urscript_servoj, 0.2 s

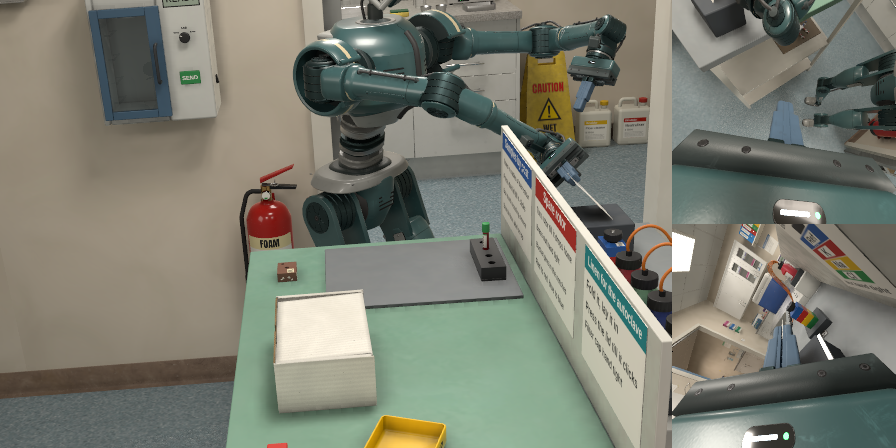R joints 90 -6 -129 61 31 -105 -11, 640 -125 1053, 68 -74 0, -53 -49 -70, 0. L joints 79 57 -66 91 118 -84 -58, 481 209 1110, -4 -63 -77, -100 5 1, 0. Torso joints 451. Base. Camera 1504 -1818 1716, -63 69 -37, 75 65 -7
servoj([1.5690, -0.0964, -2.2526, 1.0692, 0.5457, -1.8275, -0.1924]) # right
rq_move(254) # right
servoj([1.3714, 0.9939, -1.1514, 1.5899, 2.0619, -1.4711, -1.0101]) # left
rq_move(255) # left
set_torso([0.451])
set_base([0.000, 0.000, 0.0000])

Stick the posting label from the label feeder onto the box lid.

servoj([1.6605, -0.0628, -2.2094, 1.1473, 0.5610, -1.8534, -0.2416]) # right
rq_move(255) # right
set_base([0.000, 0.000, -0.0002])
